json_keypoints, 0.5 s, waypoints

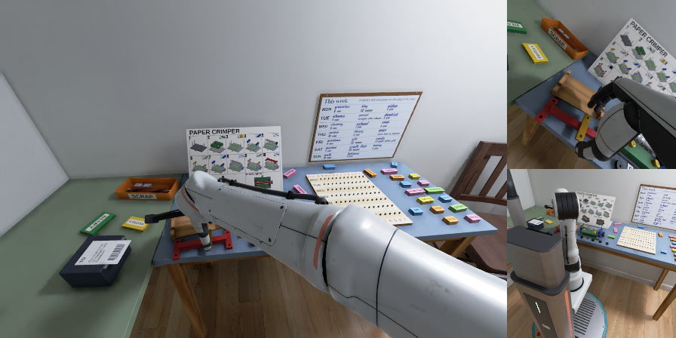R 461 252 66, 0 0 -100, 99 11 0, 84, tips 21 13 177, 34 119 178, 9 119 178, -14 57 94, -31 56 84. Base. Camera 29 147 577, 84 -9 -54, -11 -99 0
{"arm": {"points": [461.9, 251.8, 186.4, 409.6, 246.3, 66.6, 513.2, 258.0, 66.2], "thumb": [21.2, 13.4, 176.9], "index": [33.6, 119.0, 178.3], "middle": [9.0, 118.8, 178.4], "ring": [-14.5, 56.9, 93.8], "little": [-30.6, 55.8, 84.1]}, "base": [0.0, 0.0, 0.000]}

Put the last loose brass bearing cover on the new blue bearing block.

{"arm": {"points": [461.3, 251.4, 161.8, 409.2, 246.4, 41.9, 512.7, 257.4, 41.7], "thumb": [21.2, 12.8, 176.9], "index": [33.6, 119.2, 178.3], "middle": [9.0, 119.0, 178.4], "ring": [-14.2, 57.0, 93.4], "little": [-30.3, 55.7, 84.0]}, "base": [0.0, 0.1, 0.000]}
